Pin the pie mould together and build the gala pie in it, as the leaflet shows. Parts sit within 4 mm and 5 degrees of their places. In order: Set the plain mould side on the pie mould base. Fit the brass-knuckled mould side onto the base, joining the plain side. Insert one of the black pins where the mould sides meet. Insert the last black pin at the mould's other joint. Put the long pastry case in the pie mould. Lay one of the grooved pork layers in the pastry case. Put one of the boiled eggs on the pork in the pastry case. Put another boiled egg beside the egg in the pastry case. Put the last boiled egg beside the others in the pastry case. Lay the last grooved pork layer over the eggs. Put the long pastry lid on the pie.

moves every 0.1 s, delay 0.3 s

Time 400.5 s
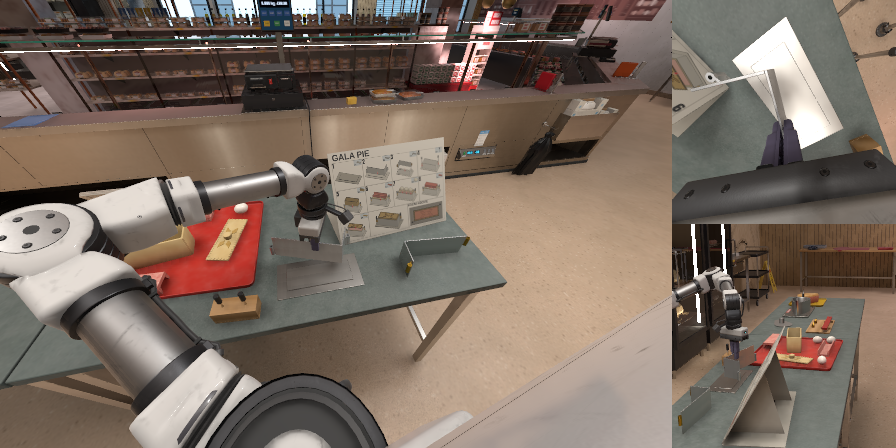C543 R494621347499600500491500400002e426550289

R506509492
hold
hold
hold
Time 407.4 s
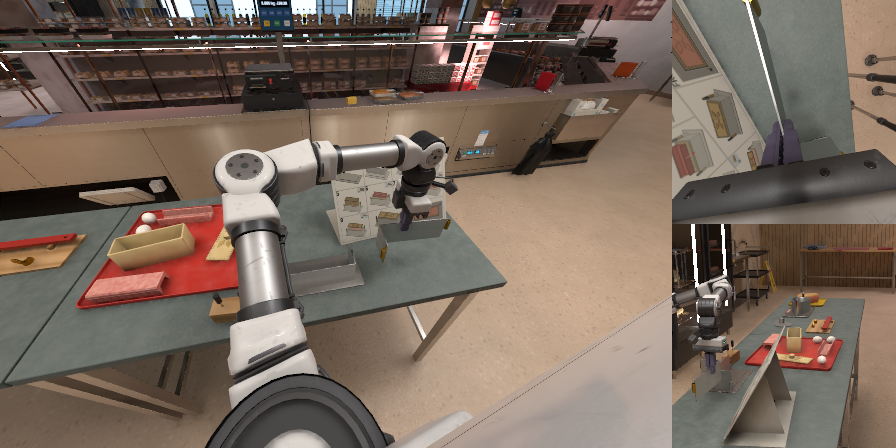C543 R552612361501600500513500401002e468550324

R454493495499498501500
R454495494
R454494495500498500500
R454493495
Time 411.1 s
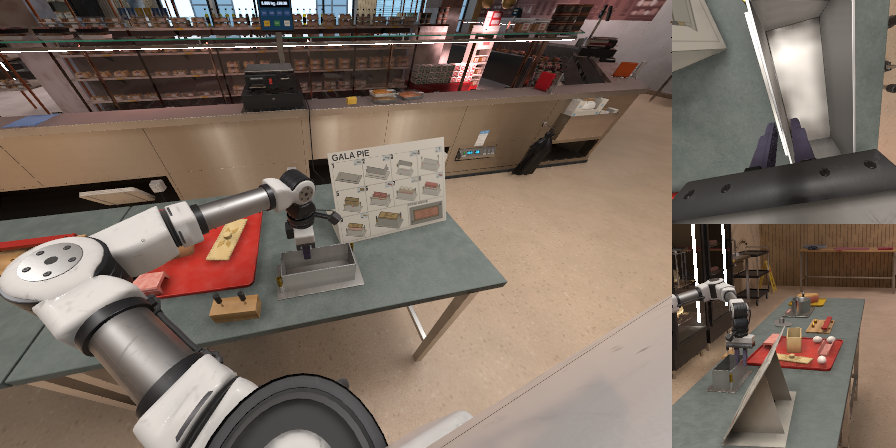C543 R485630352500600499519499402020e422562288

R500475500
R499461498
R494457493500500500516
R482466480
R468482466
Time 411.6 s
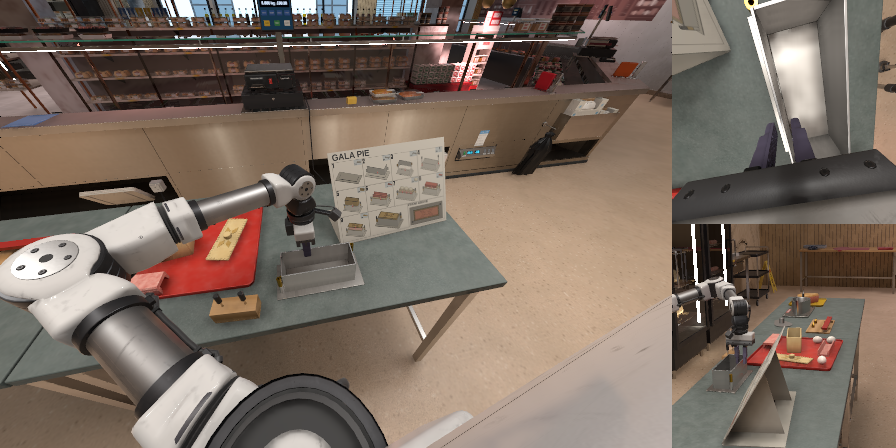C543 R485626352500600499519499402020e422560287

R460496458
R459504457500500500500
R460507457500500501500
R460507457
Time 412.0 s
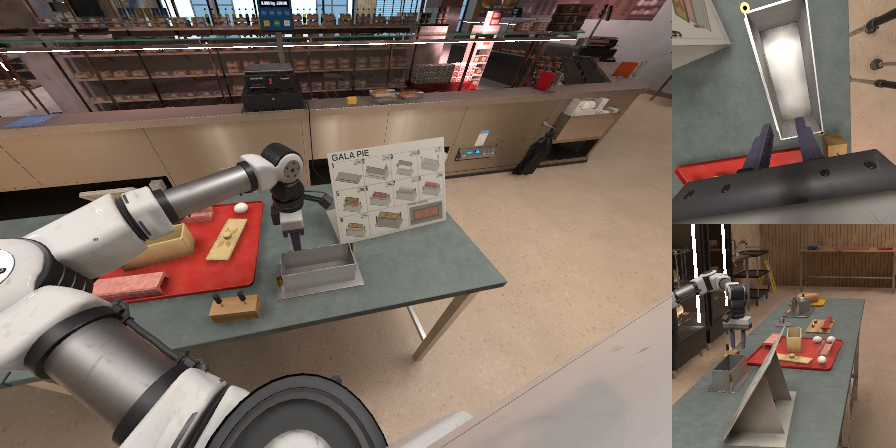C543 R478612345500600500519500402036e418554276

R463506461
R468506466
R475505474500500500500
R483503481
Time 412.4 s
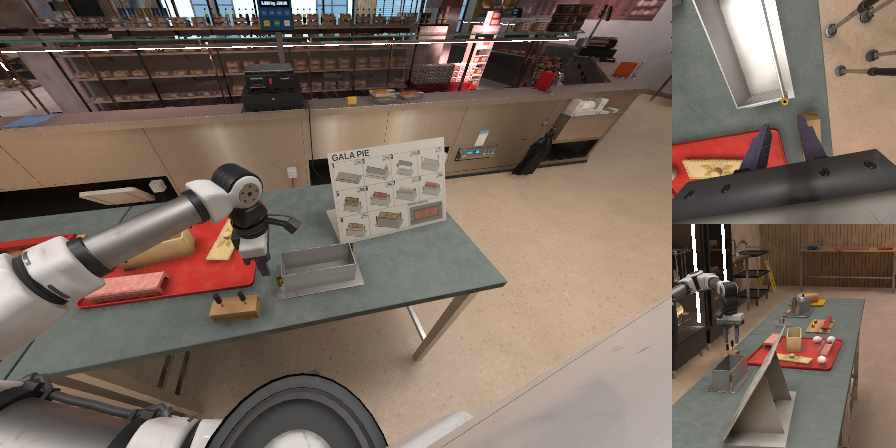C543 R461614327500600500519500402036e411557251

R491501490
hold
hold
hold
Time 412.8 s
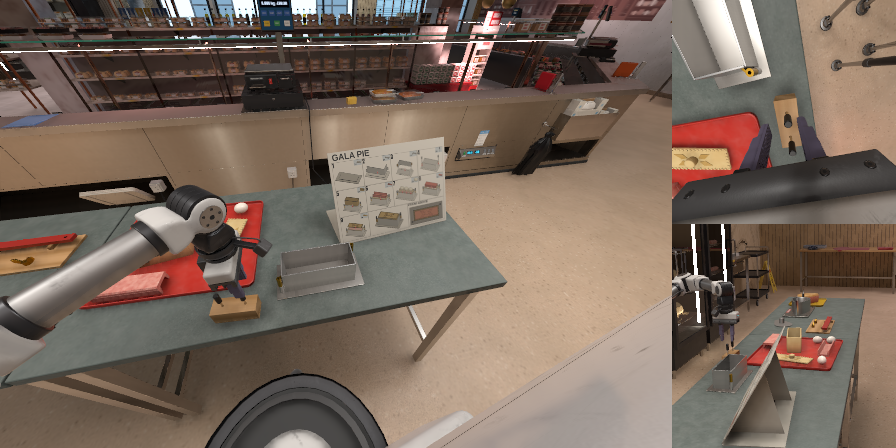C543 R451616316500600501519501402036e411560234

R499506500500499500494
R498512501
R498515501499500501500
R499515500
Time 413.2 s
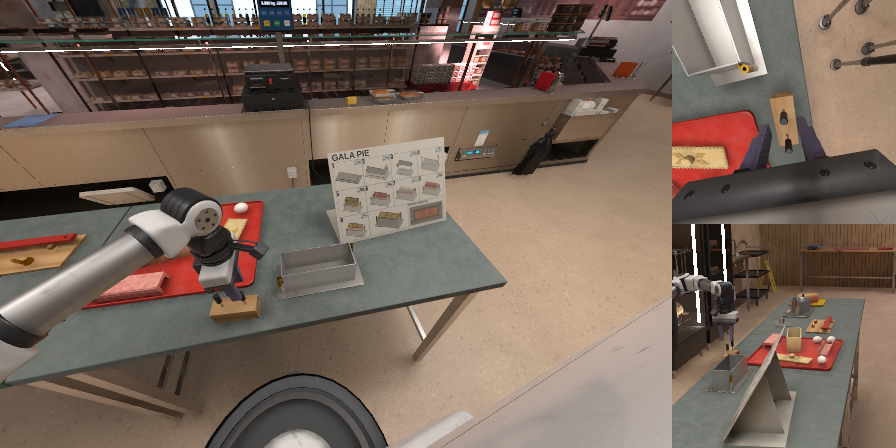C543 R450616315500600500519500402036e411560233

R500514500500500500496
R500512500
hold
R500502500
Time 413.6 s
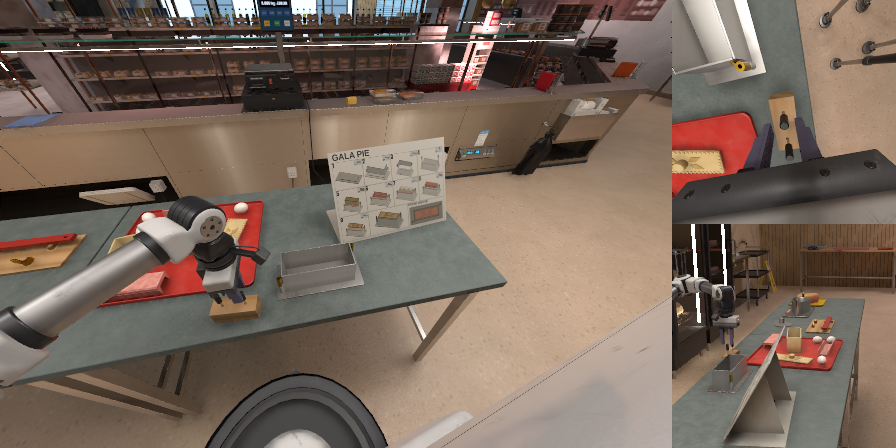C543 R449622315499600499520500402030e410562234

hold
R500500500500500500494
hold
R500500500500500500494
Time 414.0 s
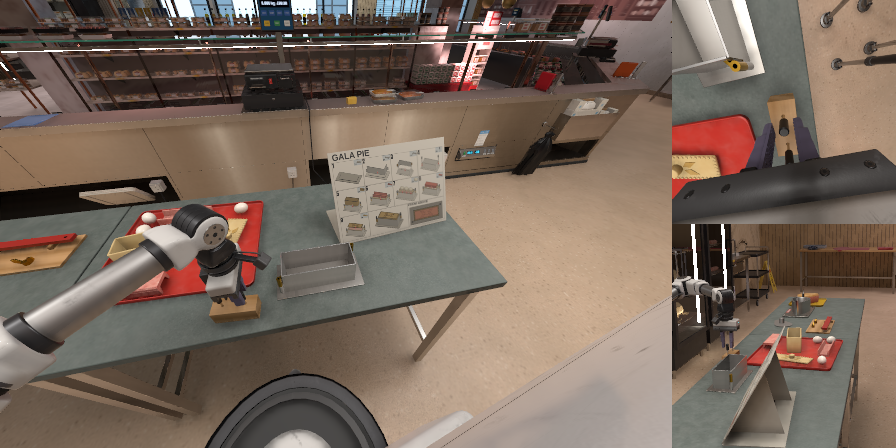C543 R449625315500600500520500402026e410564234

hold
R500500500500500500495
hold
R500500500500500500496
